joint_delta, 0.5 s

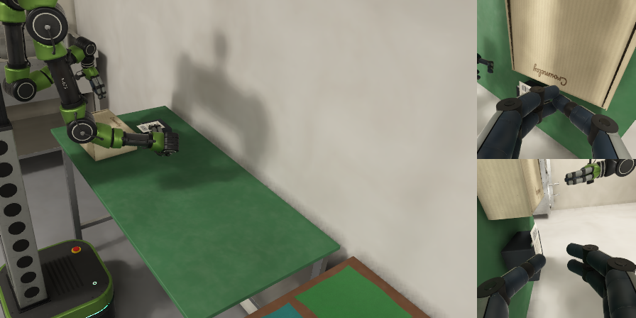R joints 14 4 73 50 -86 -103, 495 -95 135, 15 99 1, 0 -1 100, 26, tips 0 -22 145, 12 21 146, -12 21 147. L joints 15 -12 127 -8 -107 -99, 390 245 198, 17 -50 -85, -6 85 -52, 0, tips 0 4 145, 12 -5 146, -12 -6 146. Torso joints 795. Base. Camera -262 -1655 1071, 54 66 -52, 81 -58 9

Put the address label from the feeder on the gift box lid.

R419571318522612443499t500501501i500500500m500500500 L500500500500500500501t500498499i500502499m500501500 B500500500
